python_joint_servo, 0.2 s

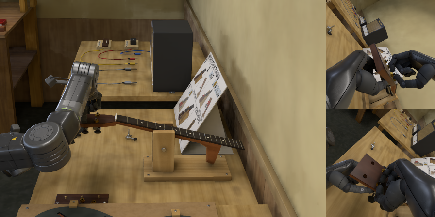R joints 111 28 -78 91 107 -70 -12, 499 3 195, 0 -1 -100, 21 98 -1, 1, tips 18 35 106, 18 58 108, 7 44 69, -10 41 61, -21 40 56. L joints 43 3 -70 114 107 100 -23, 484 6 173, 93 -24 28, -25 -97 1, 5, tips 15 -33 124, 16 -60 125, 7 -45 63, -11 -43 56, -22 -42 51. Torso joints 175. Base. Camera 295 -1468 865, 28 88 -39, 96 -30 2
right.servo_j([1.936, 0.481, -1.370, 1.595, 1.876, -1.224, -0.207])
right.gripper.move(0.001)
right.move_thumb(0.018, 0.035, 0.106)
right.move_index(0.018, 0.058, 0.108)
right.move_middle(0.007, 0.044, 0.069)
right.move_ring(-0.010, 0.041, 0.061)
right.move_little(-0.021, 0.040, 0.056)
left.servo_j([0.759, 0.056, -1.215, 1.998, 1.861, 1.752, -0.395])
left.gripper.move(0.005)
left.move_thumb(0.015, -0.033, 0.124)
left.move_index(0.016, -0.060, 0.125)
left.move_middle(0.007, -0.045, 0.063)
left.move_ring(-0.011, -0.043, 0.056)
left.move_little(-0.022, -0.042, 0.051)
torso.move(0.175)
base.move(0.000, 0.000, 0.000)

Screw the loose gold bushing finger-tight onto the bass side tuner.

right.servo_j([2.049, 0.516, -1.489, 1.776, 1.605, -1.154, 0.459])
right.gripper.move(0.000)
right.move_thumb(0.019, 0.044, 0.102)
right.move_index(0.020, 0.048, 0.103)
right.move_middle(0.007, 0.044, 0.068)
right.move_ring(-0.010, 0.041, 0.060)
right.move_little(-0.021, 0.041, 0.055)
left.servo_j([0.760, 0.054, -1.212, 1.998, 1.861, 1.751, -0.398])
left.gripper.move(0.000)
left.move_thumb(0.021, -0.051, 0.118)
left.move_index(0.019, -0.043, 0.118)
left.move_ring(-0.010, -0.043, 0.056)
left.move_little(-0.021, -0.042, 0.051)
